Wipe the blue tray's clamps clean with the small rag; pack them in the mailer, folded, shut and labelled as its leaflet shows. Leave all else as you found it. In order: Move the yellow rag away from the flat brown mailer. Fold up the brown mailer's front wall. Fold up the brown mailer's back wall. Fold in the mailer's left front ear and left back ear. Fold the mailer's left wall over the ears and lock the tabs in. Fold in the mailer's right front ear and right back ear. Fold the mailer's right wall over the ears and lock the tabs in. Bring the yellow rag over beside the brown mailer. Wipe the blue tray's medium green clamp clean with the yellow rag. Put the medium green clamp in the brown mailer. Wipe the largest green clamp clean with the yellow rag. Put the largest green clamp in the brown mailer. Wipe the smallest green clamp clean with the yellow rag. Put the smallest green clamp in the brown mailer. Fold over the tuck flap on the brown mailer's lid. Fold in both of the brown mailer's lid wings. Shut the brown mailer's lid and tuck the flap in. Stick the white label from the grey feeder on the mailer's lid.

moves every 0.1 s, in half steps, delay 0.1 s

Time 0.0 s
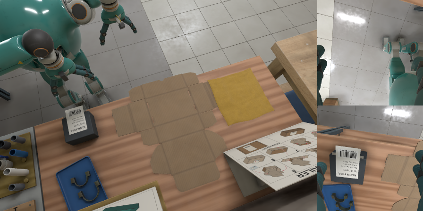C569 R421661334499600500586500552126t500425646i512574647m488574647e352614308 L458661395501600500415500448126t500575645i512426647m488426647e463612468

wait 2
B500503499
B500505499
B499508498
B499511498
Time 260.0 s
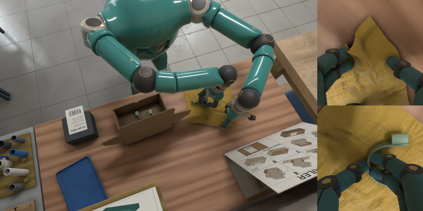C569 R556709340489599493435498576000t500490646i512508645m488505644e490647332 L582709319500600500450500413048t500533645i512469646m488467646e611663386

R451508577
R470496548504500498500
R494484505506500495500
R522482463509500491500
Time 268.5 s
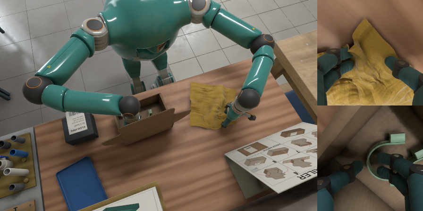C569 R473705304493600493533509594021t500480645i512518647m488518646e404640318 L582709319500600500450500413045t500530644i512470645m488468645e612664386

R497418508i500501500
R497416508
R496416506
R490416503e496462515
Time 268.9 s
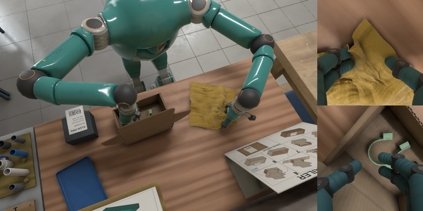C569 R472687306493600493533509594024t500479645i512520647m488520647e403634320 L582709319500600500450500413045t500530644i512470645m488468645e612664386

R468416498498502501500
R446418493497504499500
R432422489496504497500
R425426483495504498500
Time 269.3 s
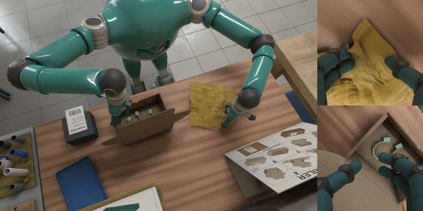C569 R465668307493599492535510593024t500479645i512520647m488520647e398627325 L582709319500600500450500413045t500530644i512470645m488468645e612664386

R422434471493504499500
R421448456492504497500
R424470435490506498500
R429490419488506497500
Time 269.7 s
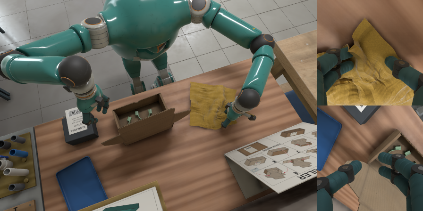C569 R447653301496599487538514592024t500479645i512520647m488520647e387627333 L582709319500600500450500413045t500530644i512470645m488468645e612664386

R436508411488506497500
R444518407488508497500
R447524406487508495500
R449530405487508495500
